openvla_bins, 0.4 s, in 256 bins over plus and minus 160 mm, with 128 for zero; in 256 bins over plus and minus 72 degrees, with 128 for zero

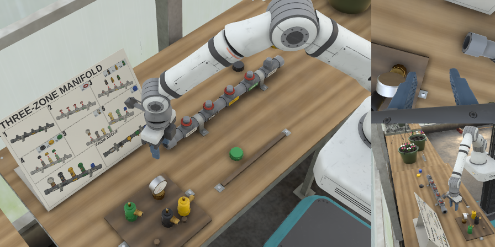R -70 68 1349, 1 61 79, 45 -71 54, 46. Base. Camera 1228, 0 -61 -79

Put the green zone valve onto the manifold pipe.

95 176 90 128 117 113 107 128 128 128
